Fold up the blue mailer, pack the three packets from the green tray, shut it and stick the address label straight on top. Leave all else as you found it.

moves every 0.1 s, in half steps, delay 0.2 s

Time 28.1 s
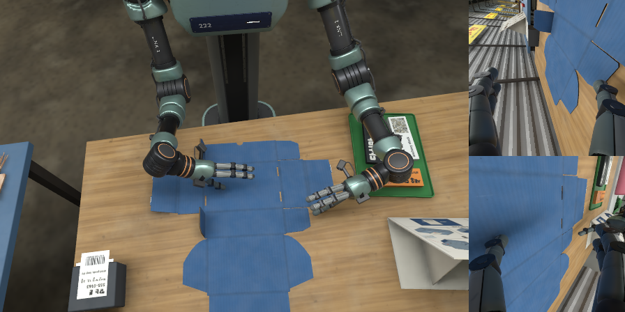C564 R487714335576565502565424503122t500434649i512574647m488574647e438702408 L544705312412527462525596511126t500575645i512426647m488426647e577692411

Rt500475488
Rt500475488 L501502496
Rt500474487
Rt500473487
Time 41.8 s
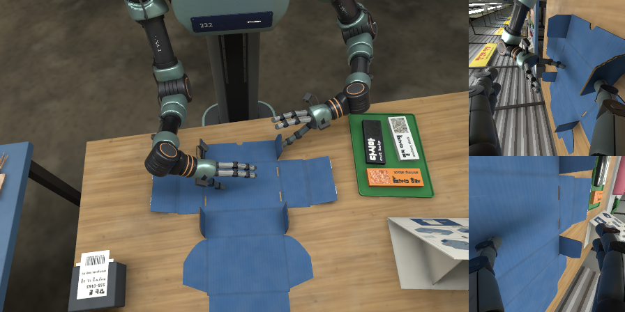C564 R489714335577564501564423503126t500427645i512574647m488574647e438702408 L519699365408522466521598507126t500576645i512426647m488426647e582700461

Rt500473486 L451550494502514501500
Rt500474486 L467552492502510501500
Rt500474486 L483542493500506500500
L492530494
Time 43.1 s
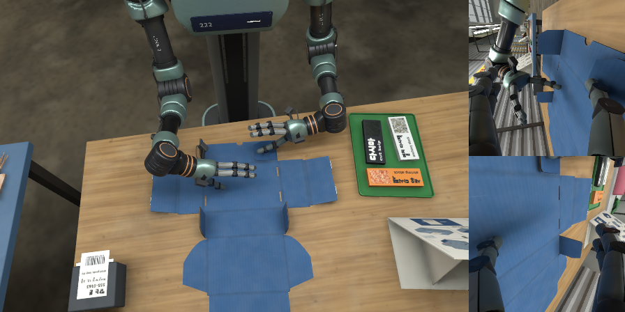C564 R488714335576564501564424503126t500428646i512574647m488574647e438702408 L506710365405521478521598504122t500565649i512426647m488426647e561708456

L540448498502488501500t500493498i500511499m500511499
Rt500474487 L560450500500486500500t500492500i500511500m500511500
L574472501501484498500t500493500i500512500m500512500
L579492500502484497500t500494500i500512500m500512500
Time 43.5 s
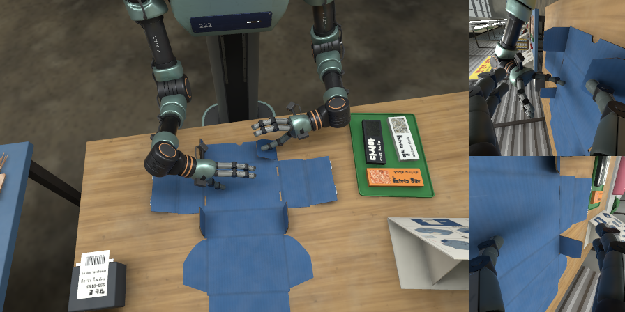C564 R488714335577564501564423503126t500429646i512574647m488574647e438702408 L512703365406522472521598506104t500562645i512440647m488440647e575703459

L564500502502492497500t500494500i500512500m500512500
Rt500473485 L538498504502500497500t500493500i500512500m500512500
L524496507503508495500t500492500i500512500m500512500
Rt500472484 L521494512502512494500t500491500i500510500m500510500
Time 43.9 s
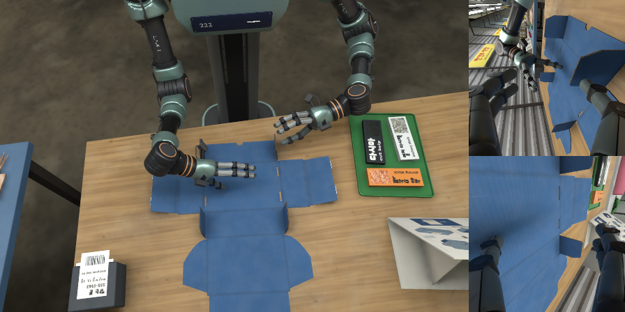C564 R488714335576565501565424503126t500429647i512574647m488574647e438702408 L526701366409524466522597508082t500554646i512455647m488455647e596690463

L516498520503514492500t500491500i500505500m500505500
L506506528503516492500t500491500i500504500m500504500
Rt500472483 L496512531504516491500t500490500i500502500m500502500
Rt500471483 L492514531502516489500t500496499i500505499m500505499
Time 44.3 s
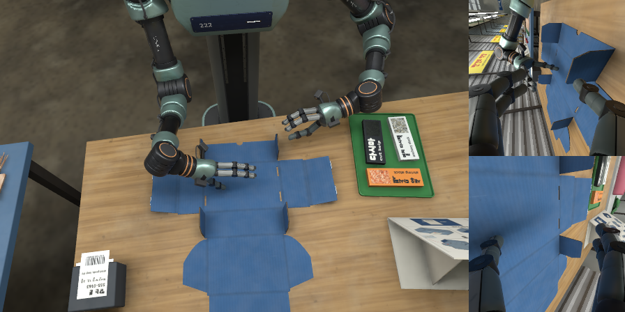C564 R488714335576565501564424503126t500429647i512574647m488574647e438702408 L530700371408529474528596508061t500543646i512465647m488465647e604682462

L487516530502516489500t500499500i500501500m500501500
Rt500471483 L484518528501514491500t500496500i500502500m500502500
L481522521502512494500t500488498i500507499m500507499
L480522516502512494500t500499500i500499500m500499500
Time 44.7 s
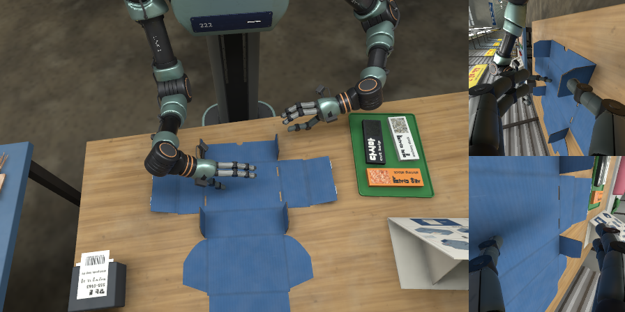C564 R489713335576564501564424503126t500428647i512574647m488574647e438702408 L529703378408535484535594506052t500538645i512468646m488468646e604683463

Rt500471483 L479524510502510494500t500501500
L478524504502508494500t500504501
L477524502502506497500
L478520497501506498500
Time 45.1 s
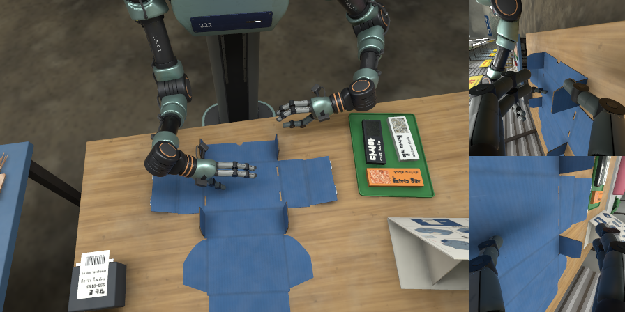C564 R489713335577564501564423503126t500428646i512574647m488574647e438702408 L525708382408539491539592503048t500533645i512469646m488469646e596690464

L478518493501504498500
L478514490
Rt500471482 L481512489
L481512489
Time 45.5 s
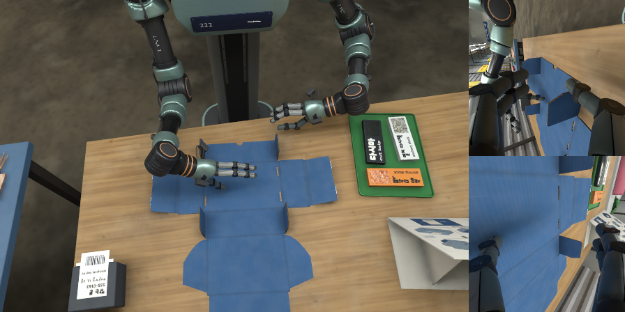C564 R489713335577564501564423503126t500428646i512574647m488574647e438702408 L521712383409540495540592502049t500534645i512467646m488467646e586697463

L482514488
Rt500471483 L482512491
Rt500472484 L488508492
Rt500472485
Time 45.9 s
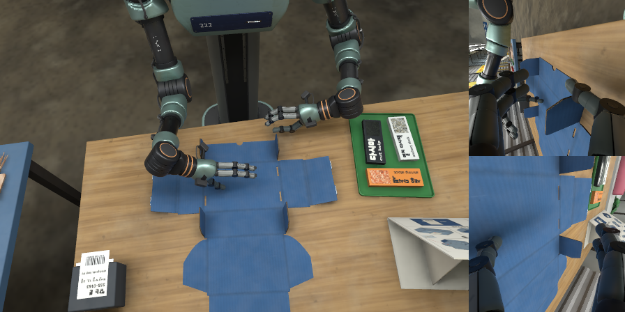C564 R489714335577564501564423503126t500428645i512574647m488574647e438702408 L517714381409540495540592502050t500534646i512467646m488467646e579701462

Rt500473486
Rt500474486
hold
hold
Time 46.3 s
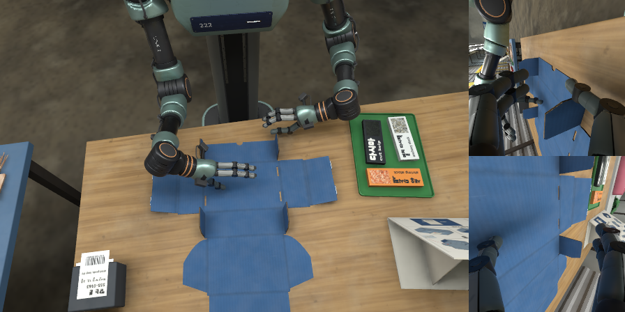C564 R488713335577564501564423503126t500428647i512574647m488574647e438702408 L517715381409540495540591502050t500534645i512467646m488467646e578701462

L496502495
Rt500473486 L496502492
Rt500474487 L496502492
hold
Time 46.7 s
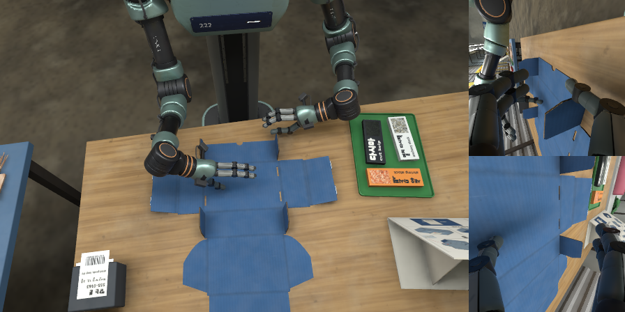C564 R488714335576564501564424503126t500429646i512574647m488574647e438702408 L516715381409540495540591502050t500534646i512467646m488467646e577702461

hold
L494502487
Rt500473485 L491498477500498500500
Rt500472484 L493488471
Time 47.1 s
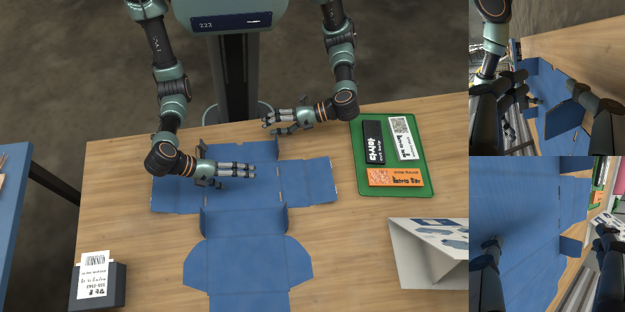C564 R488714335576565501564424503126t500429647i512574647m488574647e438702408 L516715381409540495540591502050t500534645i512467646m488467646e576702461

L499478473
Rt500471483 L501470469
L501466462501500503500
Rt500471482 L502466453499500504500
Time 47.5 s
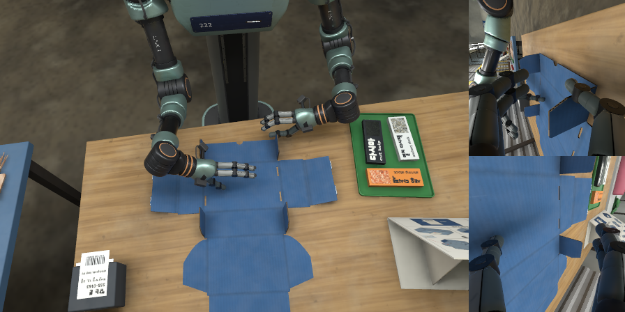C564 R488713335576564501564424503126t500429647i512574647m488574647e438702408 L515711376409540494540592503049t500534646i512467646m488467646e575703456

Rt500470482 L503468445499500504500
Rt500470482 L504474440
L502482436499500502500
L502492436
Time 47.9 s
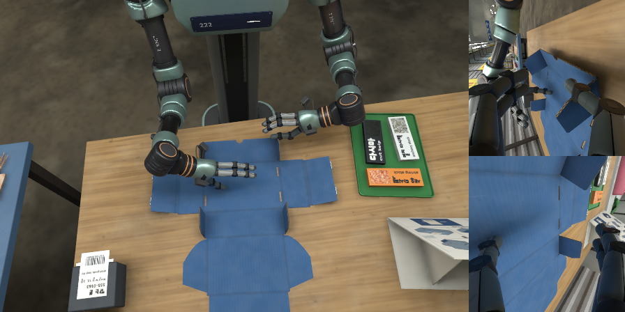C564 R489713335577564501564423504126t500428646i512574647m488574647e438701408 L516704369408538494538593503048t500533645i512467646m488467646e575704446

L502498436t500503500
Rt500470482 L502506439500496500500
L501514441500492500500t500505500
Rt500470481 L501520445500490500500t500506501
